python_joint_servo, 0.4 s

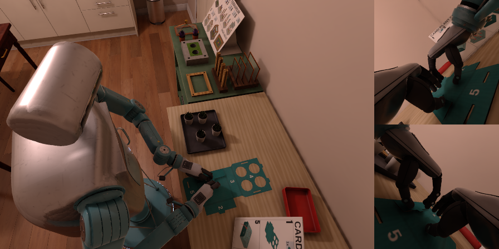R joints -24 19 -4 127 19 -20 -5, 401 -205 30, 57 16 -81, 77 23 59, 31, tips 16 23 125, 21 69 126, 4 69 125. L joints 36 11 -83 100 -31 -45 67, 392 -155 28, 43 -41 -81, -59 55 -59, 23, tips 14 -31 123, 21 -69 125, 4 -69 125. Torso joints 316. Base. Camera 220 -385 917, 21 50 -84, 91 -42 -2
right.servo_j([-0.417, 0.339, -0.066, 2.215, 0.337, -0.356, -0.089])
right.gripper.move(0.031)
right.move_thumb(0.016, 0.023, 0.125)
right.move_index(0.021, 0.069, 0.126)
right.move_middle(0.004, 0.069, 0.125)
left.servo_j([0.631, 0.185, -1.445, 1.749, -0.546, -0.780, 1.176])
left.gripper.move(0.023)
left.move_thumb(0.014, -0.031, 0.123)
left.move_index(0.021, -0.069, 0.125)
left.move_middle(0.004, -0.069, 0.125)
torso.move(0.316)
base.move(0.000, 0.000, 0.000)

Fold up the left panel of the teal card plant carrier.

right.servo_j([-0.497, 0.600, -0.023, 2.238, 0.471, -0.213, -0.069])
right.gripper.move(0.046)
right.move_thumb(0.017, 0.010, 0.126)
right.move_index(0.021, 0.070, 0.125)
left.servo_j([0.625, 0.181, -1.446, 1.730, -0.561, -0.768, 1.186])
left.gripper.move(0.039)
left.move_thumb(0.019, -0.014, 0.126)
left.move_index(0.021, -0.069, 0.126)
